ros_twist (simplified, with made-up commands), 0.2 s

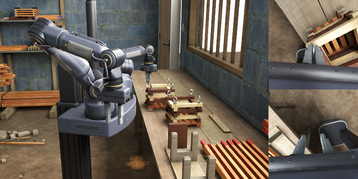R 239 -466 283, 0 0 -100, -99 16 0, 38. L 135 588 170, 0 0 -100, 96 -27 0, 6. Base. Camera 568 -1402 670, -25 93 -27, 97 26 -1

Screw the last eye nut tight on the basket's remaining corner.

right_twist: {linear: {x: 0.000, y: 0.000, z: 0.000}, angular: {x: 0.00, y: 0.00, z: 0.00}}
right_gripper: {position: 0.038}
left_twist: {linear: {x: 0.000, y: 0.000, z: 0.000}, angular: {x: 0.00, y: 0.00, z: -1.82}}
left_gripper: {position: 0.000}
cmd_vel: {linear: {x: 0.000, y: 0.000}, angular: {z: 0.00}}
